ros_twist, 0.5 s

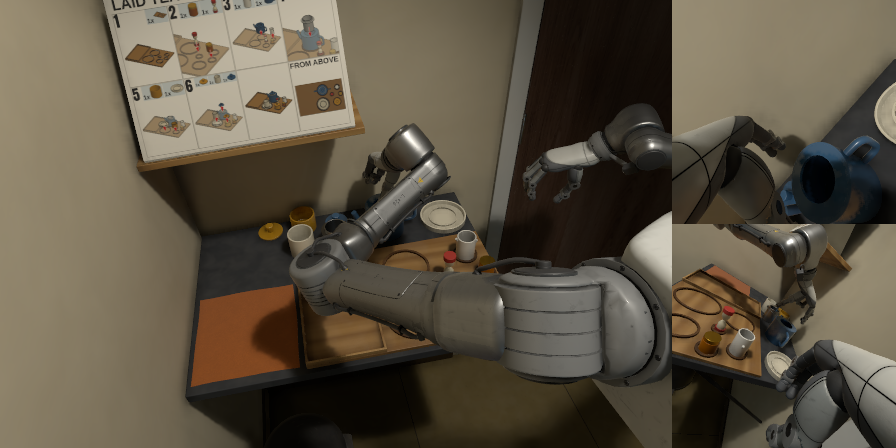R 565 -143 1007, 9 15 -99, 52 84 17, 40, tips 14 23 134, 25 79 135, 6 79 135, -11 79 131. L 729 219 1007, 4 34 -94, -99 13 0, 104, tips 9 10 133, 26 -112 135, 7 -112 136, -11 -44 71. Base. Camera -147 487 1744, 73 -13 -67, -27 -96 -11

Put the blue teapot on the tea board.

right_twist: {linear: {x: 0.000, y: 0.000, z: 0.000}, angular: {x: 0.00, y: 0.00, z: 0.00}}
right_gripper: {position: 0.040}
right_thumb: {thumb_x: 0.000, thumb_y: 0.000, thumb_z: 0.000}
right_index: {index_x: 0.000, index_y: 0.000, index_z: 0.000}
right_middle: {middle_x: 0.000, middle_y: 0.000, middle_z: 0.000}
right_ring: {ring_x: 0.000, ring_y: 0.000, ring_z: 0.000}
left_twist: {linear: {x: -0.003, y: -0.041, z: -0.042}, angular: {x: 0.00, y: 0.00, z: 0.00}}
left_gripper: {position: 0.104}
left_thumb: {thumb_x: 0.000, thumb_y: 0.000, thumb_z: 0.000}
left_index: {index_x: 0.000, index_y: 0.000, index_z: 0.000}
left_middle: {middle_x: 0.000, middle_y: 0.000, middle_z: 0.000}
left_ring: {ring_x: 0.000, ring_y: 0.000, ring_z: 0.000}
cmd_vel: {linear: {x: 0.000, y: 0.000}, angular: {z: 0.000}}
